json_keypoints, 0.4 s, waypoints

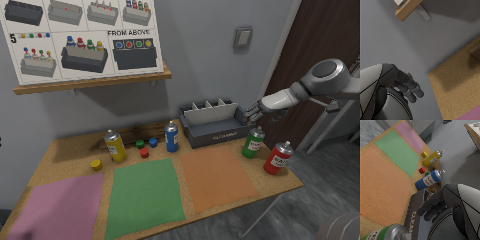R 479 -442 185, 26 -6 -96, 22 97 0, 76, tips 11 5 134, 25 97 136, 7 97 135, -11 98 131. L 488 396 249, -3 14 -99, -99 -15 1, 69, tips 12 -8 134, 25 -93 135, 6 -93 135, -11 -94 131. Base. Head -15 38. Camera 136 -23 545, 76 -20 -62, -26 -97 0
{"right": {"points": [448.0, -434.7, 300.5, 468.1, -488.5, 184.8, 489.5, -395.3, 184.7], "thumb": [11.1, 5.2, 134.3], "index": [24.7, 97.2, 135.6], "middle": [6.8, 97.0, 135.3], "ring": [-11.4, 97.7, 131.5]}, "left": {"points": [491.0, 380.0, 368.2, 443.8, 389.9, 249.6, 531.7, 403.1, 249.1], "thumb": [11.6, -8.2, 134.0], "index": [24.6, -93.1, 135.0], "middle": [6.3, -93.5, 135.3], "ring": [-11.2, -93.7, 131.1]}, "base": [0.0, 0.0, 0.000], "head": [-0.262, 0.663]}

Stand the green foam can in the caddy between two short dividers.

{"right": {"points": [443.6, -435.5, 245.6, 462.3, -492.3, 129.8, 485.7, -393.2, 129.8], "thumb": [10.2, 1.9, 134.2], "index": [24.7, 100.0, 135.5], "middle": [6.8, 99.9, 135.2], "ring": [-11.4, 100.6, 131.4]}, "left": {"points": [491.8, 380.1, 367.8, 444.4, 389.9, 249.3, 532.6, 403.1, 248.6], "thumb": [11.9, -7.7, 134.0], "index": [24.6, -93.0, 135.0], "middle": [6.3, -93.0, 135.4], "ring": [-11.1, -93.6, 131.1]}, "base": [0.0, -0.2, 0.000]}
